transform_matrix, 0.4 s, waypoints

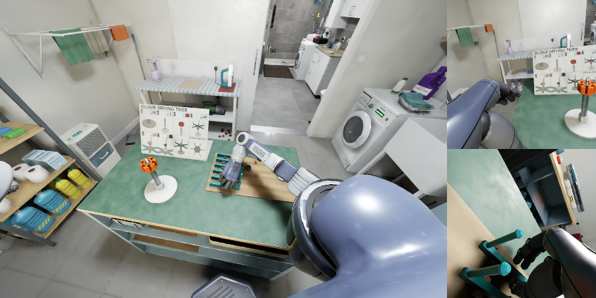R 460 -260 899, 24 35 -91, -78 63 4, 21, tips 15 29 124, 23 65 125, 6 65 125, -10 40 66, -22 39 60. L 515 350 1169, 15 -58 -80, -92 21 -32, 96, tips 15 12 123, 21 -106 124, 4 -106 125, -13 -107 122, -28 -104 102. Base. Camera 106 -42 1533, 63 -36 -69, -50 -87 0
right matrix: -0.583 -0.777 0.240 0.460 -0.696 0.629 0.347 -0.260 -0.420 0.036 -0.907 0.899; gripper: 0.021; thumb: 0.015 0.029 0.124; index: 0.023 0.065 0.125; middle: 0.006 0.065 0.125; ring: -0.010 0.040 0.066; little: -0.022 0.039 0.060
left matrix: -0.360 -0.922 0.147 0.515 -0.785 0.214 -0.581 0.350 0.504 -0.324 -0.800 1.169; gripper: 0.096; thumb: 0.015 0.012 0.123; index: 0.021 -0.106 0.124; middle: 0.004 -0.106 0.125; ring: -0.013 -0.107 0.122; little: -0.028 -0.104 0.102
base: 0.000 0.000 0.000

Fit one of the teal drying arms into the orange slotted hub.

right matrix: -0.582 -0.777 0.240 0.461 -0.696 0.629 0.347 -0.260 -0.421 0.035 -0.906 0.886; index: 0.024 0.065 0.126; middle: 0.006 0.065 0.126; little: -0.021 0.039 0.060
left matrix: -0.360 -0.921 0.147 0.515 -0.785 0.214 -0.581 0.350 0.504 -0.324 -0.801 1.169
